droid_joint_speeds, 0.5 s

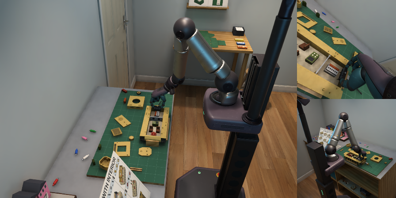R joints -2 42 -29 133 -47 -41 33, 418 -100 92, 0 0 -100, 100 2 0, 25, tips 15 19 124, 15 73 125, 7 45 63, -10 42 56, -22 42 51. Torso joints 799. Base. Camera 291 1112 1010, 12 -81 -58, -99 -15 0

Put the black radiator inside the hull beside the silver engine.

[0.00, 0.02, 0.01, -0.01, 0.02, -0.01, -0.01, 0.90, 0.000, 0.000, 0.000, 0.000, 0.000, 0.000, 0.000, 0.000, 0.000, 0.000, 0.000, 0.000, 0.000, 0.000, 0.000, 0.000, 0.000, 0.000, 0.000]
